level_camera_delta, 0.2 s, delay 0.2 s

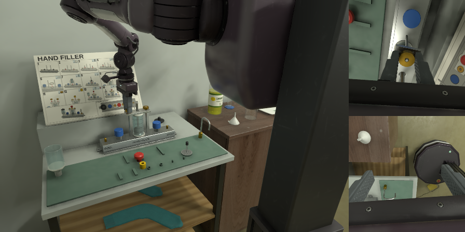R 427 168 1002, 0 100 -1, 55 -1 -84, 110. L -198 359 938, 0 100 0, -56 0 83, 25. Camera 531, 0 39 92, 100 -1 0

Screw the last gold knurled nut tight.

R500500500 L500501501500589500515
